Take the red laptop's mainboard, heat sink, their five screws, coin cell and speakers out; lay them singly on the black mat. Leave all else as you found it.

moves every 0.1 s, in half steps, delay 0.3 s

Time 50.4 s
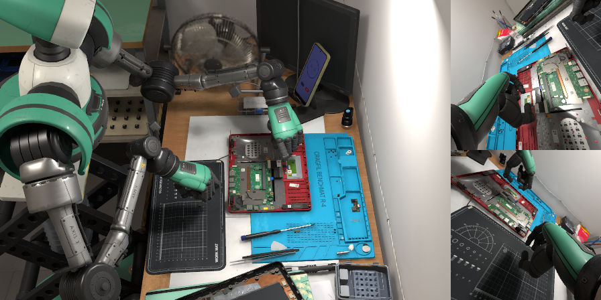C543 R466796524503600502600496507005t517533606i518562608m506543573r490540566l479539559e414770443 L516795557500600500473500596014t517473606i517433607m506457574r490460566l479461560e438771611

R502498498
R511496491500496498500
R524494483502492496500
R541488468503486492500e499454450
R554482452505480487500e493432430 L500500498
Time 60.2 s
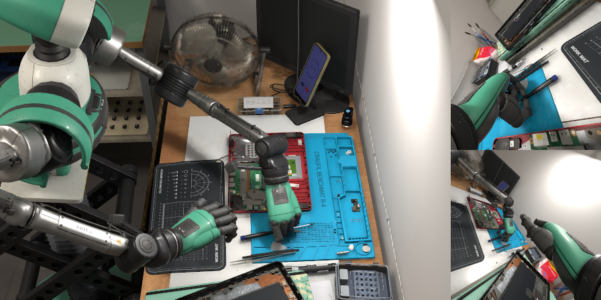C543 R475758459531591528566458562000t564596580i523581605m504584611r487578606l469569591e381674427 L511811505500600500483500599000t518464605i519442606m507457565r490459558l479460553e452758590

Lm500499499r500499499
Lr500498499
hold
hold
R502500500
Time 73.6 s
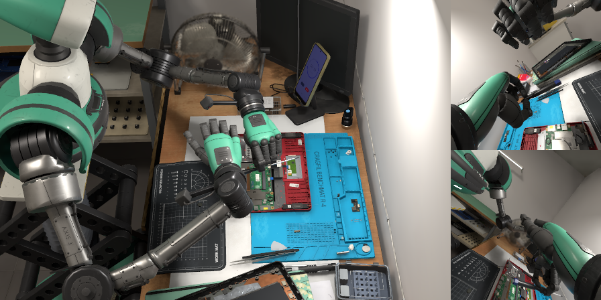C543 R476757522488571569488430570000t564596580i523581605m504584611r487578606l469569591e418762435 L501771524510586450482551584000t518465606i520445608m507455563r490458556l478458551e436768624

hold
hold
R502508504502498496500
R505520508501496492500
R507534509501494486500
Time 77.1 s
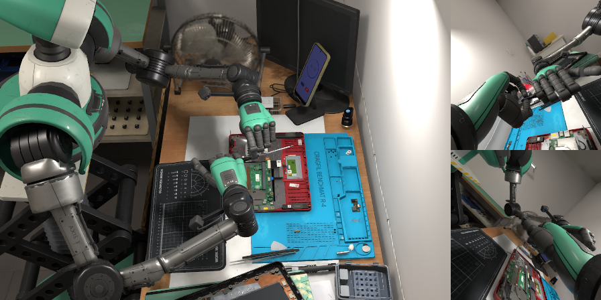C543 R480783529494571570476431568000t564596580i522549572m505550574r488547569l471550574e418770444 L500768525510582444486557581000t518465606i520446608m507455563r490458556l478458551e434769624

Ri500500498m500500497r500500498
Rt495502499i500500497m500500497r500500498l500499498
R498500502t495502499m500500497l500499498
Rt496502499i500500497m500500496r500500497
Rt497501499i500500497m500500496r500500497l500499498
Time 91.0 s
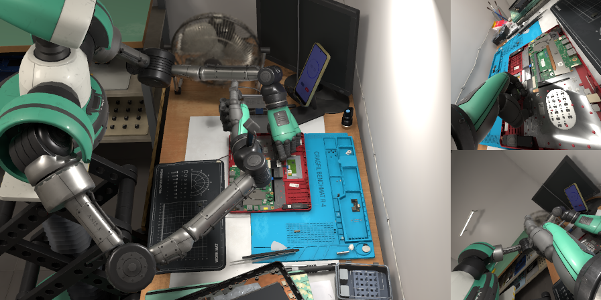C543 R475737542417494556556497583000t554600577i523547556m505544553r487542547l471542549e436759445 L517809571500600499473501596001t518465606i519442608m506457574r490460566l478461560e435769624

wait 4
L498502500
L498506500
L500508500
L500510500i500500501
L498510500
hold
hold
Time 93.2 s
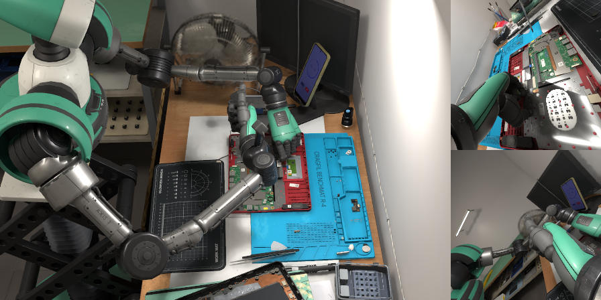C543 R481750555417493555555497583000t554600577i523547556m505544553r487542547l471542549e441765459 L517810571501600498473502596000t518465607i518442607m506457574r490460566l478461560e435769624

Li499497502
R502500500
hold
hold
hold
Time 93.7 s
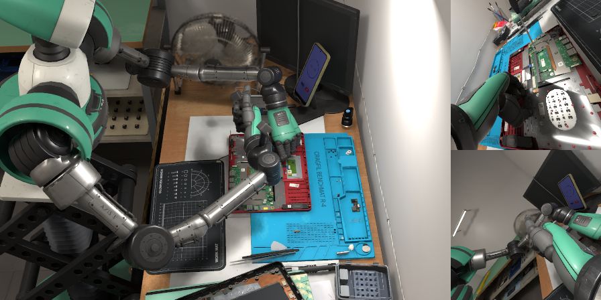C543 R482755560417494555556497583000t554600577i523547556m505544553r487542547l471542549e443765462 L517810571501600499473502596001t518465607i518442608m506457574r490460566l478461560e435769624

R502500500
R504500500
hold
hold
Li499497503
hold
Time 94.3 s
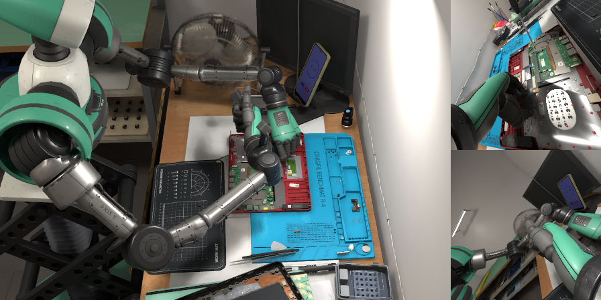C543 R483755560417494556556497583000t554600577i523547556m505544553r487542547l471542549e443765462 L517810571501600499473502596001t518465607i518441608m506457574r490460566l478461560e435769624

Re507488489
Re516474480 Li499497502
Re521462474
Re522460476
R500500500e522460478
Re520464482
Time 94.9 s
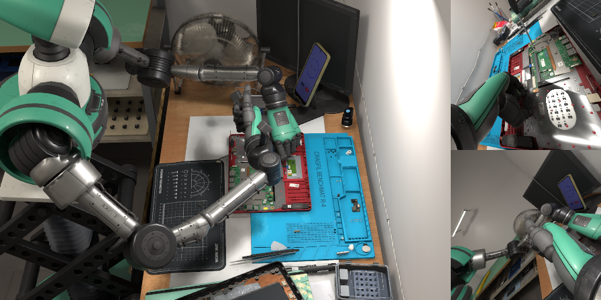C543 R483754560417494555556497583000t554600577i523547556m505544553r487542547l471542549e444763460 L517810571501600498473502596001t518465607i518441608m506457574r490460566l478461560e435769624

hold
R502500500
hold
hold
Li500497501
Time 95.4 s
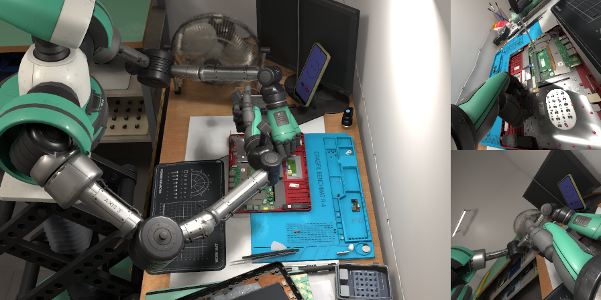C543 R483754560417494556556497583000t554600577i523547556m505544553r487542547l471542549e449754456 L517810571501600498473502596001t518465607i518441608m506457574r490460566l478461560e435769624

Re491518509
Re482534518
Re478542524
R502500500e479540526 Li499498502
Re480538526
hold
L498512500
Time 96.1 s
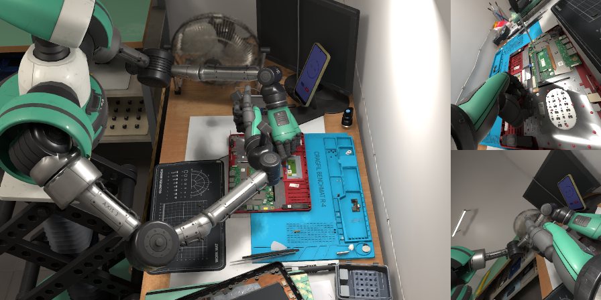C543 R483755560417494556556497583000t554600577i523547556m505544553r487542547l471542549e445762460 L517810571501600499473502596001t518465607i518441608m506457574r490460566l478461560e435769624

hold
L498510500
Li499497502
hold
R502494500 L498512500
R502488498502502502500
R507484491513510505500
R509486489523522508500
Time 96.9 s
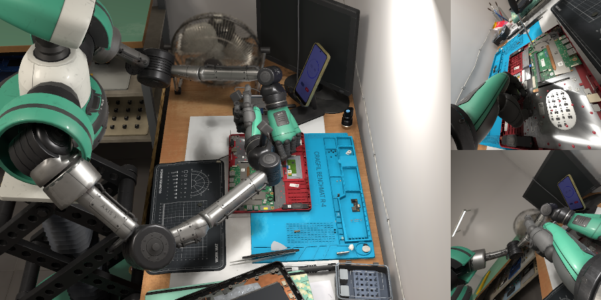C543 R483754560417494556556497583000t554600577i523547556m505544553r487542547l471542549e443764461 L517810571501600499473502596001t518465607i518441608m506457574r490460566l478461560e435769624

R508490495527538507500
R499492510529554505500 L498510500
R489496527528570503500
R478500544524582502500
R476504559514588501500 Li499498503
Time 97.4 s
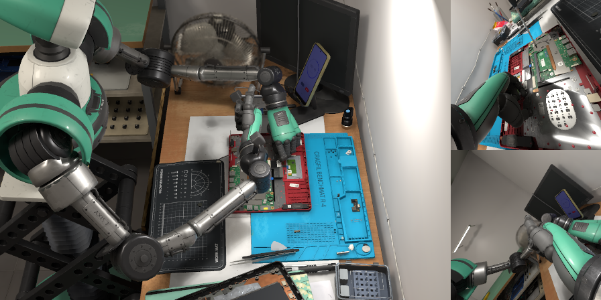C543 R485750560433480572575486565000t554600577i523547556m505544553r487542547l471542549e432772459 L517810571501600498473502596001t518465607i518441608m506457574r490460566l478461560e435769624

R480504562506588501500
R495502547502580502500
R509502527500566502500
R515502511500548500500 Li499498501
R513502505500530500500
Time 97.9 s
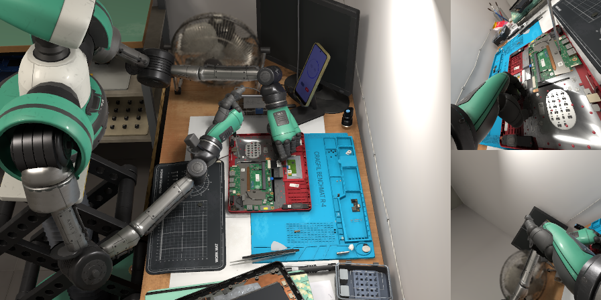C543 R482751573495471595598481499000t554600577i523547556m505544553r487542547l471542548e398787475 L517810571501600498473502596001t518465607i518441609m506457574r490460566l478461560e435769624

R504502502500510500500
R498502500500494500500
R496504500502486500500
R496504500500486502500
R498502500500490502500
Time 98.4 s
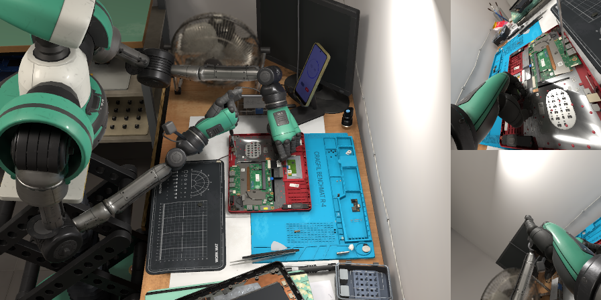C543 R484752575515471594596481479000t554600577i523547556m505544553r487542547l471542548e386788490 L517810571501600498473502596001t518465607i518441608m506457574r490460566l478461560e435769624

Li499498501
hold
hold
R501506506496500502500
R501512512494500505500
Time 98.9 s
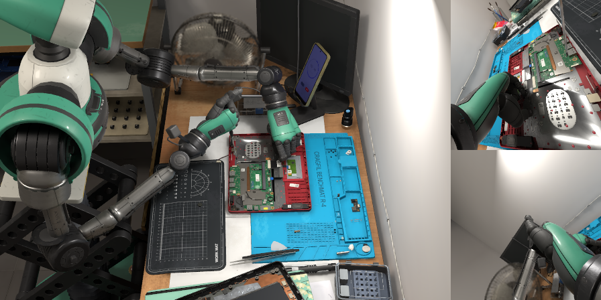C543 R484752575509471595597482485000t554600577i523547556m505544553r487542547l471542548e389788485 L517810571501600499473502596001t518465607i518441608m506457574r490460566l478461560e435769624

R501516514495500507500
R501516514495500507500
R501510510
hold
hold
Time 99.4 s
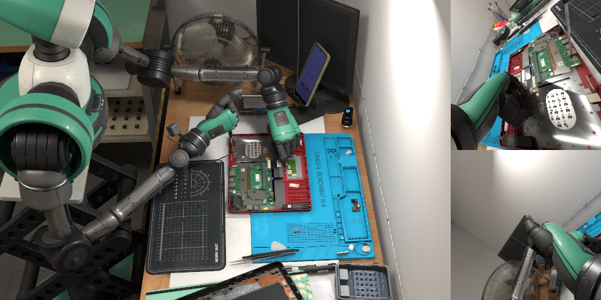C543 R484755577510474596598485486000t554600577i523547556m505544553r487542547l471542548e392788483 L517810571501600499473502596001t518465607i518441608m506457574r490460566l478461560e435769624

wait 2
R500504498
R500506496
R500506496
R502504496
R502506496
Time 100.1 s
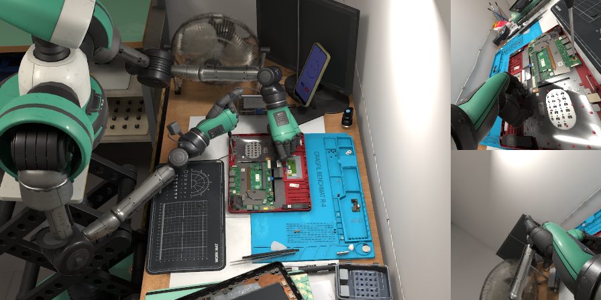C543 R483756578510475596598485486000t554600577i523547556m505544553r487542547l471542548e392788482 L517810571501600499473502596001t518465607i518441608m506457574r490460566l478461560e435769624

R500506496
R500506496
R500506496
R502506496
R500506496
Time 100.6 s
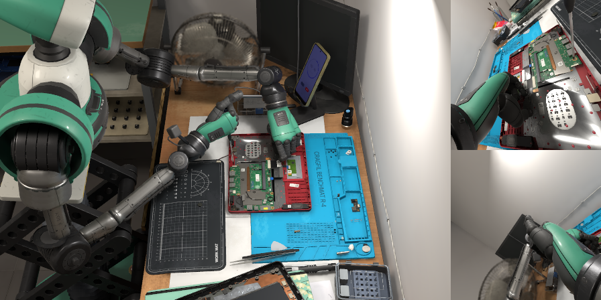C543 R483757576510475596598485486000t554600577i523547556m505544553r487542547l471542548e390788483 L517810571501600499473502596001t518465607i518441608m506457574r490460566l478461560e435769624

R500504496
R500506496 Li500499502
Re500500496
R500506496
R500506496 L498512500
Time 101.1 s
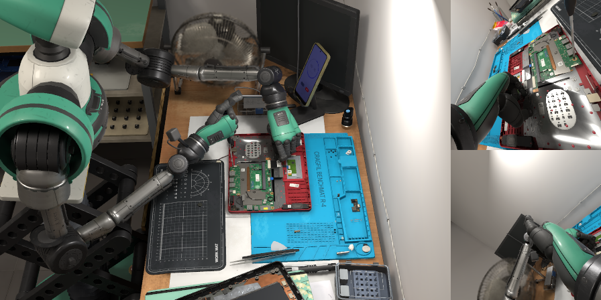C543 R483758575510475596598485486000t554600577i523547556m505544553r487542547l471542548e388788483 L517810571501600499473502596001t518465607i518441608m506457574r490460566l478461560e435769624

R500506496 Li499499501
R502504496 L498512500
R502500500
hold
hold
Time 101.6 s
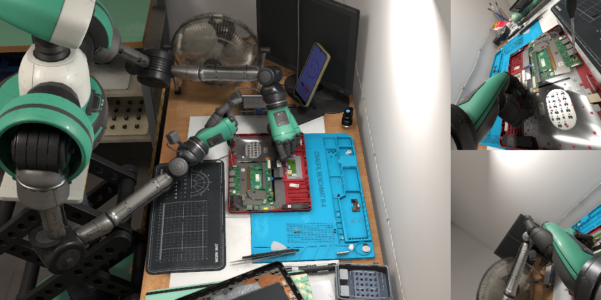C543 R482760575510475596598485486000t554600577i523547556m505544553r487542547l471542549e387788483 L517810571501600498473502596001t518465607i518442608m506457574r490460566l478461560e435769624

hold
hold
Li499498502
hold
R502496500
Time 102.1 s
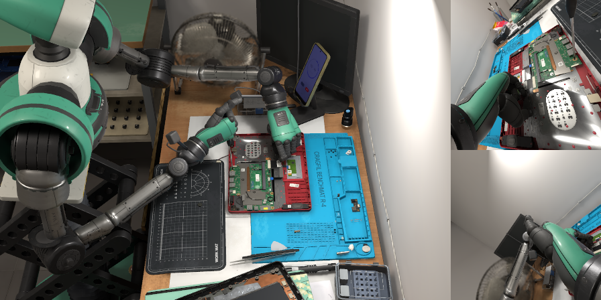C543 R483760575510475596598485486000t554600577i523547556m505544553r488542547l471542548e388788483 L517810571501600498473502596001t518465607i518442608m506457574r490460566l478461560e435769624

R502492500
R502486500
R500484502 Li499498501
R500482502
R502482500
R502488500
Li499498502
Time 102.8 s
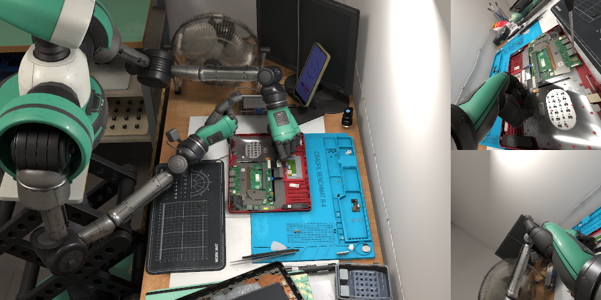C543 R482757575510475596598485486000t554600577i523547556m505544553r488542547l471542548e390788481 L517810571501600498473502596001t518465607i518442608m506457574r490460566l478461560e435769624

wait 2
R502500500
Li499497502
Re495500507
Re489500513
R502500500e487500513
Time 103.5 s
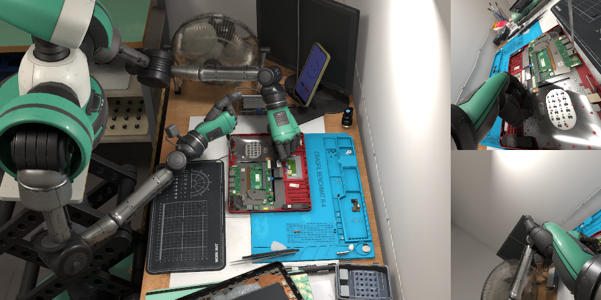C543 R483755575510475596598485486000t554600577i523547556m505544553r488542547l471542548e392788479 L517810571501600498473502596001t518465607i518441608m506457574r490460566l478461560e435769624

R502496498500500502500e498500502
R504490496502500502500e511500487
R505480493504500504500e527500471 Li499498502
R507474491504500504500e540496458
R505470491504500504500e549492451
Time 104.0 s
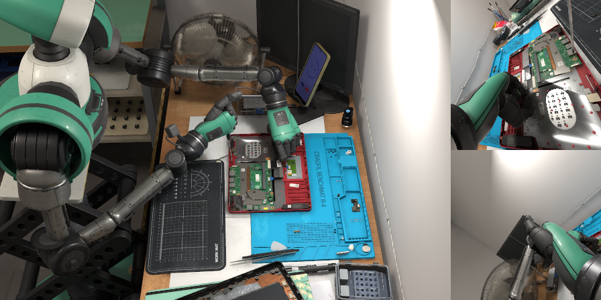C543 R483754574510475596598486486000t554600577i523547556m505544553r488542547l471542548e391788480 L517810571501600498473502596001t518465607i518441608m506457574r490460566l478461560e435769624

R505472491504500504500e548490453
R505478491504500504500e537490466
R506486495502502504500e520494482
R508492497500514502500e497502508
R510496499500524500500e473510535
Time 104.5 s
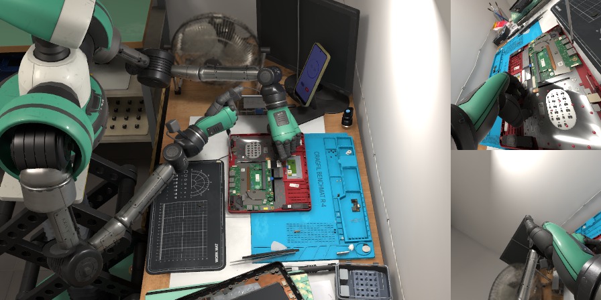C543 R484748572511471595598489485000t554600577i523547556m505544553r488542547l471542548e400787471 L517810571501600498473502596001t518465607i518441608m506457574r490460566l478461560e435769624

R512502501500532500500e461512552
R514502501500534500500e469508549
R514502501500538500500e484506542
R514502501500538500500e499504534
R514504499502540500500e505504534
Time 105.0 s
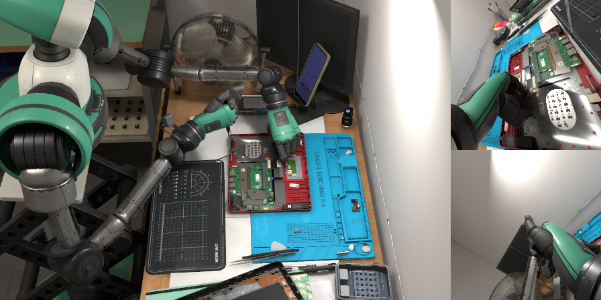C543 R487746572528471592594490468000t554600577i523547556m505544553r488542547l471542548e397788477 L517810571501600498473502596001t518465607i518441608m506457574r490460566l478461560e435769624

R514508497502540502500e500502540
R514514497500540502500
R514516497500540502500 Li499497502
R512518495500538500500
R510520495500534500500e512498537
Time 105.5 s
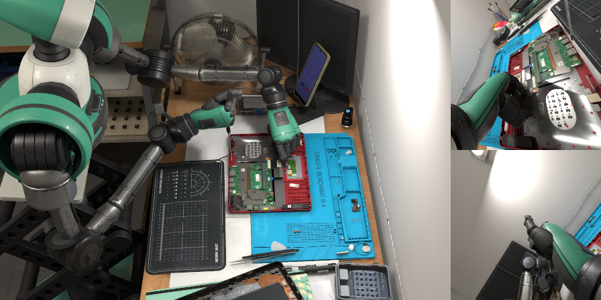C543 R491747570556470577578490439000t554600577i523547556m505544553r488542547l471542548e396788487 L517810571501600498473502596001t518465607i518441608m506457574r490460566l478461560e435769624

R512520495500532500500e527496525
R512518497500530502500e534496521
R508512497500524502500e528496519
R506510497500516500500e520498514
R504506498500508500500e509498507
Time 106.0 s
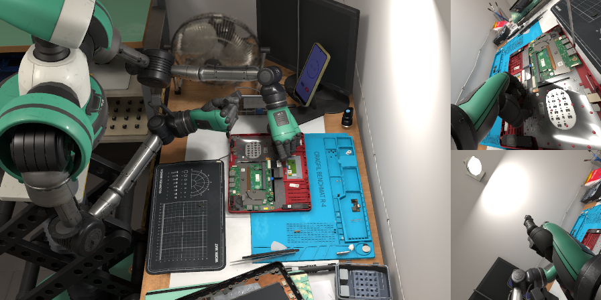C543 R494752568577470556556490418000t554600577i523547556m505544553r488542547l471542548e399788496 L517810571501600498473502596001t518465607i518441608m506457574r490460566l478461560e435769624

hold
hold
hold
hold
hold
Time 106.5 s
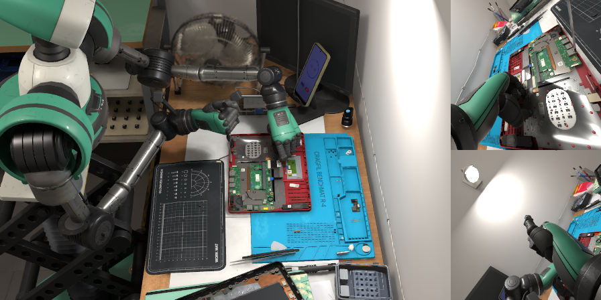C543 R495754567583470548547490412000t554600577i523547556m505544553r488542547l471542548e402787498 L517810571501600498473502596001t518465607i518441608m506457574r490460566l478461560e435769624

Re530498483
R500498502e559496470
R502498500500500500500e575490464
R502500502e575486466
Re575480470
Re574474475
R502504500e560476480
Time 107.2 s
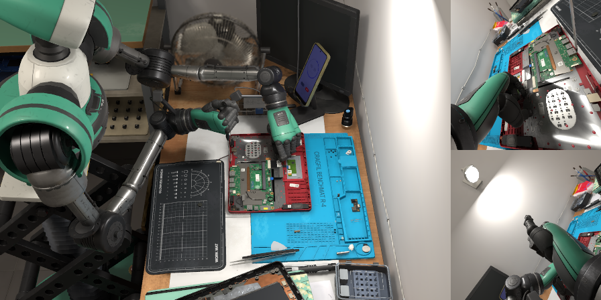C543 R495753567583470548547490412000t554600577i523547556m505544553r488542547l471542548e415786491 L517810571501600498473502596001t518465607i518441608m506457574r490460566l478461560e435769624

R502510500e537482488 Li500498502
R502512502500502502500e516492498
R502506502500506500500
R504504500498512500500 Li499498501
R506504495498522500500
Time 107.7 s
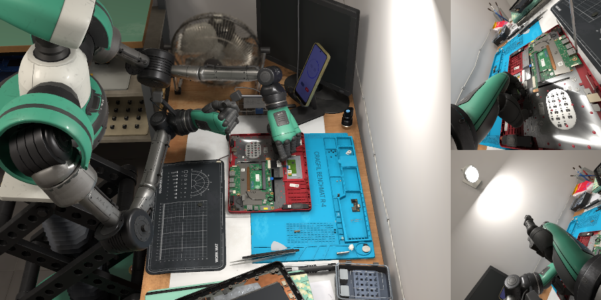C543 R495754567583470547547490412000t554600577i523547556m505544553r488542547l471542548e427781487 L517810571501600498473502596001t518465607i518441608m506457574r490460566l478461560e435769624

R507506491498530500500
R509508491500536500500e513490549
R509506491500536500500e529480545 Li499498502
R509504491500532502500e532476539
R507502491500526502500e525478530
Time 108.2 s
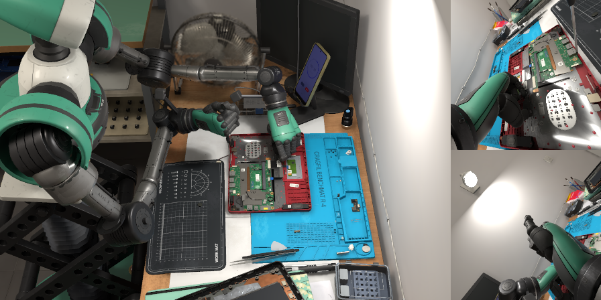C543 R496756565590470533531489406000t554600577i523547556m505544553r488542547l471542548e427780496 L517810571501600498473502596001t518465607i518441607m506457574r490460566l478461560e435769624

R503502494500518502500e518484522
R502500498500508500500
R502502502500496500500e513494493
R500504504500488500500e512496483
R500506504500486500500
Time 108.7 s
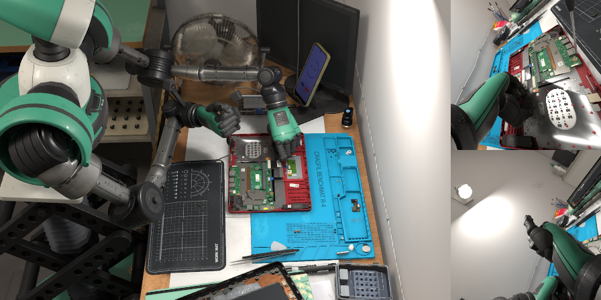C543 R497757563595470511508489401000t554600577i523547556m505544553r488542547l471542548e433776503 L517810571501600498473502596001t518465607i518441608m506457574r490460566l478461560e435769624

R498504504500488500500
hold
Li499498502
hold
hold
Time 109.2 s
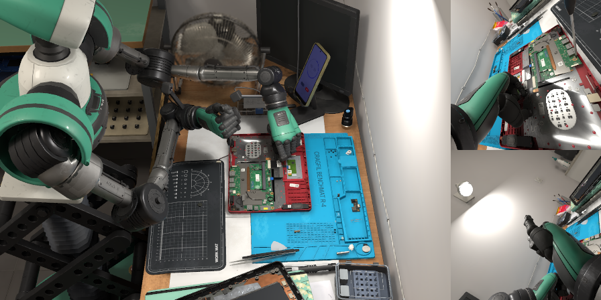C543 R497758564593470519517489402000t554600577i523547556m505544553r488542547l471542548e435776499 L517810571501600498473502596001t518465607i518441608m506457574r490460566l478461560e435769624

R504500496500496500500
R505498493500494500500e494508484
R503500494500492500500e488510485
R502504500500492500500e485512489
R500504502500494500500e485510493
R500506502500496500500e485510495
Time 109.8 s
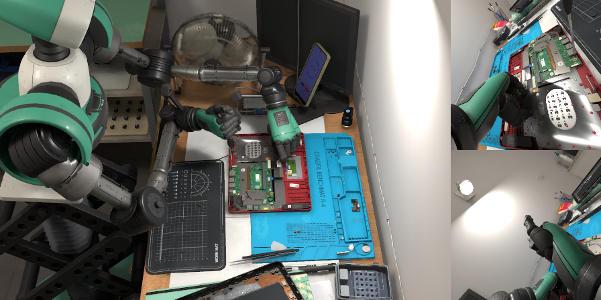C543 R497758563593470523521489403000t554600577i523547556m505544553r488542547l471542548e434777497 L517810571501600498473502596001t518465607i518442608m506457574r490460566l478461560e435769624

R500504502500496500500e485508495
R500504500500496500500e485508495
R502502500500496500500e489506495
hold
hold
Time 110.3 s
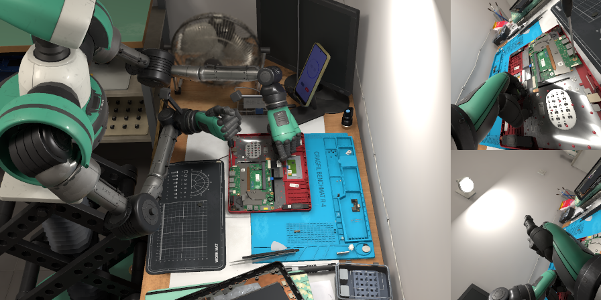C543 R497759564591470527525489404000t554600577i523547556m505544553r488542547l471542548e430779495 L517810571501600498473502596001t518465607i518441608m506457574r490460566l478461560e435769624

hold
R502504500
R504506502
R506510501
R506510501
Rl499501499
R504508500
hold
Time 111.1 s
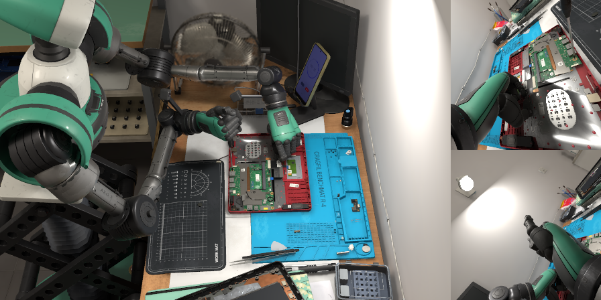C543 R498759564591471528526489404000t554600577i523547556m505545553r488542547l472542548e429779495 L517810571501600498473502596001t518465607i518441608m506457574r490460566l478461560e435769624

R504510500
R502510502502498500500l500501499
R500510502502494498500
R498510502502488498500
R498510504502484498500
R499510506502480498500
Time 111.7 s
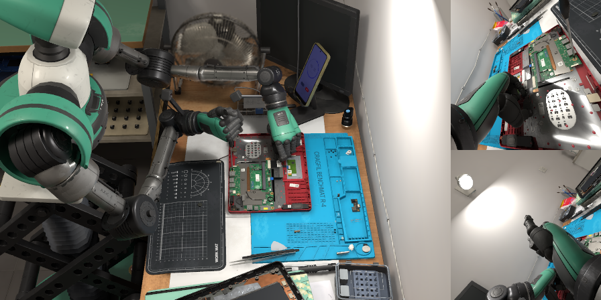C543 R498760564591472529527489404000t554600577i523547556m505545553r488542547l471542548e429779495 L517810571501600499473502596001t518465607i518441608m506457574r490460566l478461560e435769624

R497512506502478498500
R496512504502478498500
R496510504502478498500l499501499
R497510506502478498500
R497510506502478498500
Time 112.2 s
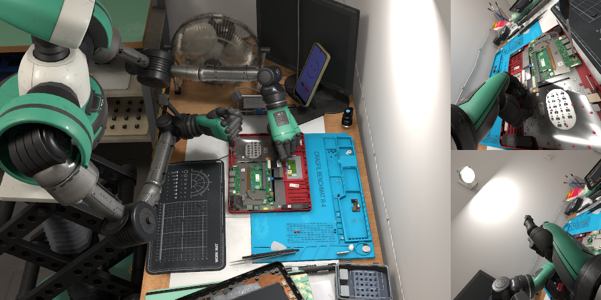C543 R497760566586472543542489410000t554600577i523547556m505545553r488542547l472542547e429780488 L517810571501600499473502596001t518465607i518441608m506457574r490460566l478461560e435769624

R496512504502478498500
R496512504504478498500
R494512505504478498500
R494512505504478498500
R494512503502480500500
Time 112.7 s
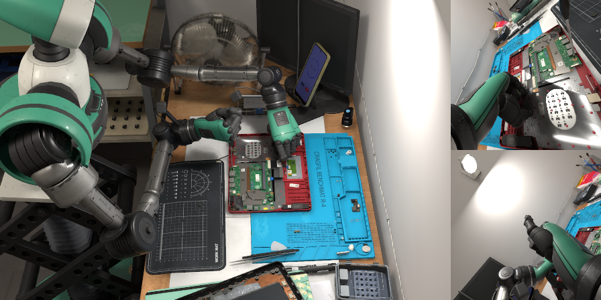C543 R495760568576472558557488419000t554600577i523547556m505545553r488542547l471542547e430779480 L517810571501600498473502596001t518465607i518441608m506457574r490460566l478461560e435769624

R496512502502484500500
R498512502504490500500 Li500498501
R500512500504494498500
hold
hold
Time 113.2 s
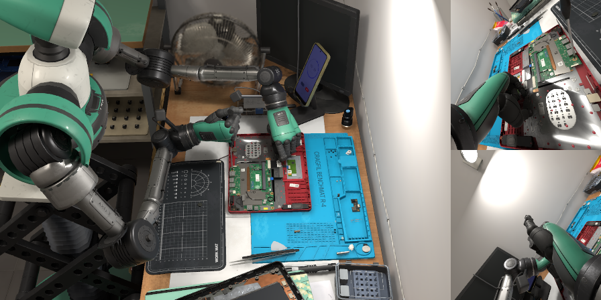C543 R494761570566472569569488429000t554600577i523546556m505545553r488542547l471542547e431778474 L517810571501600499473502596001t518465607i518441608m506457574r490460566l478461560e435769624

hold
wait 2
R502512500504498500500
R500512500504494500500
R498512500504488500500 Li499499502
R496512500504482500500
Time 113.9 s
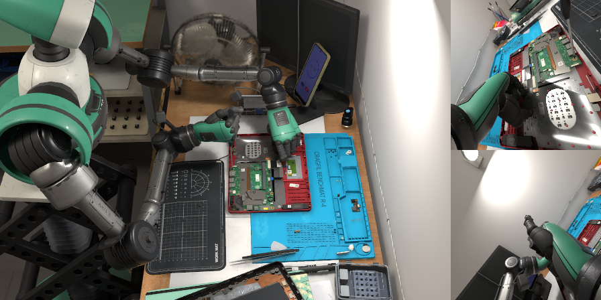C543 R493761570565472571571488430000t554600577i523546557m505545553r488542547l471542547e431777474 L517810571501600499473502596001t518465607i518441608m506457574r490460566l478461560e435769624

R496512502504480500500
R494512503504478500500
R494512503504478500500
R494514501502478500500
R494514501502476500500
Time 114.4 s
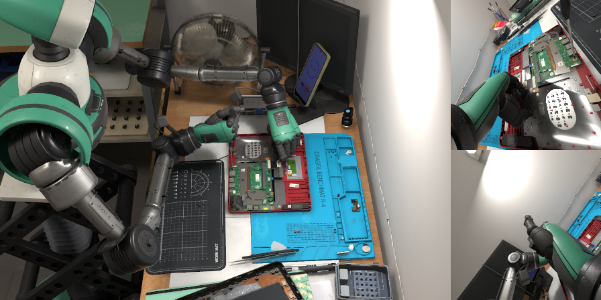C543 R492761571555472579580488441000t554600577i523546557m505545553r488542547l471542547e433775468 L517810571501600499473502596001t518465607i518441608m506457574r490460566l478461560e435769624

R494514501504476502500l500501499
R494512501504478502500 L500514500
R494514501504478502500 Li500498501
R494514501504478500500
R494514501502478500500 L498512502i499498501
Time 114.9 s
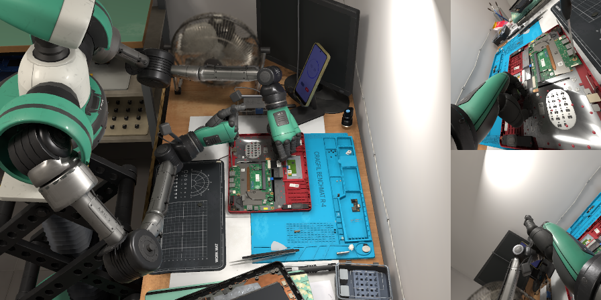C543 R489761572539472588589488457000t554600577i523546556m505545553r488542547l472541547e434772461 L517810571501600499473502596001t518465607i518442608m506457574r490460566l478461560e435769624

R494514501502480502500l499501499
R496514498504484502500
R498512498504488502500 L500514500
hold
L500512500
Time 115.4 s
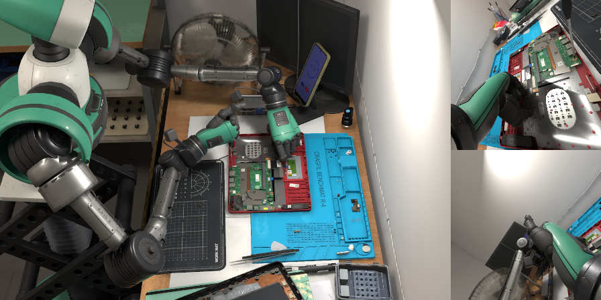C543 R487761573523472593595488472000t554600577i523546556m505545553r488542547l471541546e436768456 L517810571501600499473502596001t518465607i518441608m506457574r490460566l478461560e435769624

hold
hold
hold
R502510496
R501508494
R502506496
